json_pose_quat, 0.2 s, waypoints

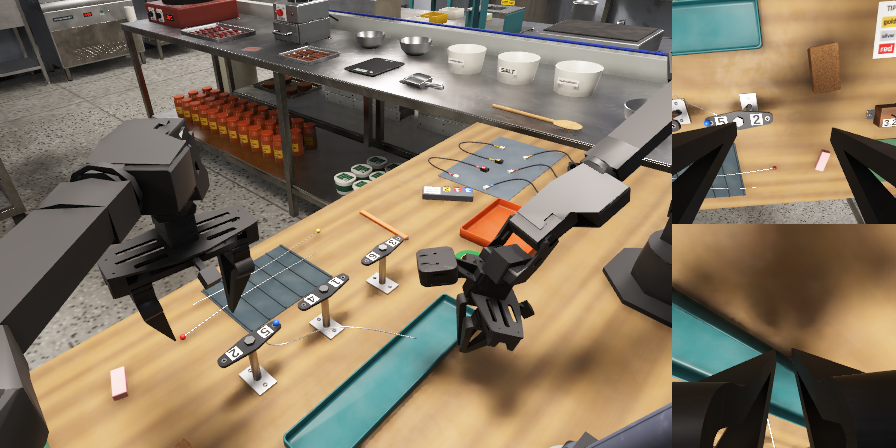R 207 -71 44, 20 22 -95, -74 67 0, 11. L 349 232 201, 2 2 -100, 5 100 2, 66. Camera -33 340 559, 65 -52 -56, -64 -76 -4
{"right": {"position": [0.207, -0.071, 0.044], "rotation": [0.137, -0.402, 0.903, 0.063], "gripper": 0.011}, "left": {"position": [0.349, 0.232, 0.201], "rotation": [0.010, 0.024, 1.000, 0.012], "gripper": 0.066}}

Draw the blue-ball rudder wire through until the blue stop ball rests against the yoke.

{"right": {"gripper": 0.024}}
